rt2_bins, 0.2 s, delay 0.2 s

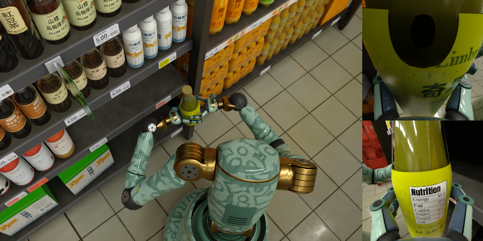R 346 191 696, -23 97 -9, 97 23 0, 61, tips 0 -36 96, 0 36 97. L 353 177 670, 54 -84 -4, -84 -54 1, 83, tips 0 50 96, 0 -52 96. Camera -265 187 1845, 44 2 -90, 12 -99 3

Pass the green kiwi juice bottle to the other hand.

0 143 120 126 136 134 124 114 128 128 128 128 128 128 111 143 120 128 128 128 0 128 128 128 128 127 127
